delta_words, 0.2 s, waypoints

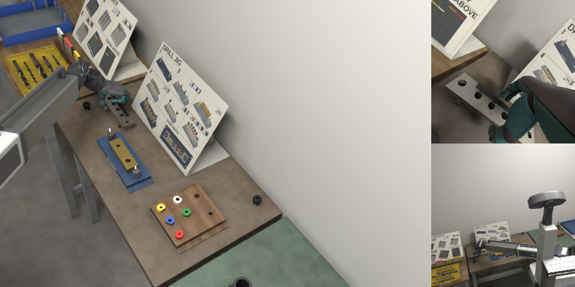R -302 1048 1175, 0 100 0, 82 0 57, 61, tips 15 9 122, 23 85 123, 6 85 123, -9 31 78, -18 32 70. Base. Camera 1093, 6 72 69, 100 -9 0

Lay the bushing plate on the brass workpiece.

R down 11 near 1 open 1t500499500i500500500m500500500r500500499l500500500 B500500500
